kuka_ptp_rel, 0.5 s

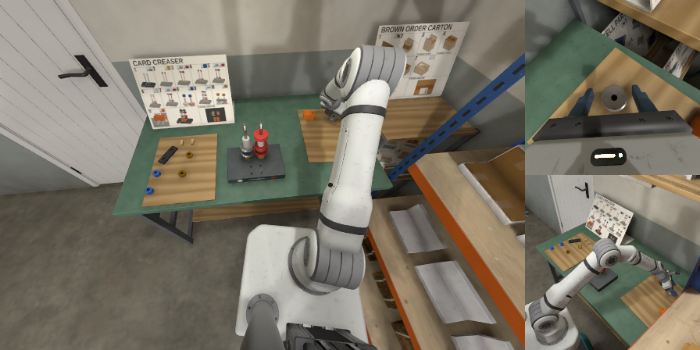R joints 6 47 87 -62 24 -94, 777 -150 46, 49 -40 -77, -62 -78 1, 70. Torso joints 449. Base. Camera -7 156 646, 52 5 -85, 9 -100 0

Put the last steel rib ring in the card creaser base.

PTP_REL {A1 0.03, A2 0.21, A3 0.83, A4 -2.15, A5 -0.47, A6 2.33}
